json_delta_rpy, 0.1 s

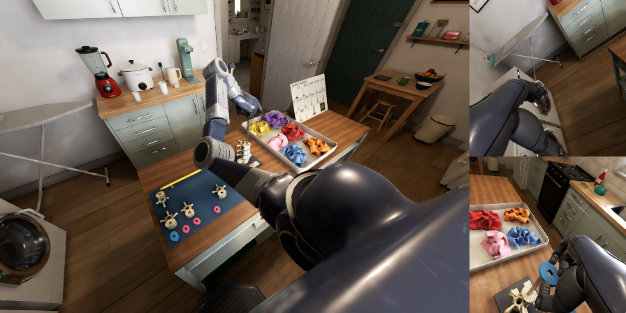R 534 -505 1172, 17 -24 -96, -81 -58 0, 18, tips 17 24 106, 17 70 108, 6 45 65, -10 42 57, -21 42 52. L 495 348 1273, 0 0 -100, -100 0 0, 96, tips 15 12 123, 21 -106 124, 4 -106 125, -13 -107 122, -28 -104 102. Base. Head -40 45. Camera 95 -52 1537, 54 -46 -70, -64 -76 0

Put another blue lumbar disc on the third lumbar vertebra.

{"right": {"position": {"x": 0.5, "y": -0.5, "z": -2.9}, "grip": 0.03, "thumb": {"thumb_x": -0.3, "thumb_y": 0.9, "thumb_z": 0.1}, "index": {"index_x": 0.0, "index_y": -1.0, "index_z": 0.0}, "middle": {"middle_x": 0.0, "middle_y": 0.0, "middle_z": -1.1}}}
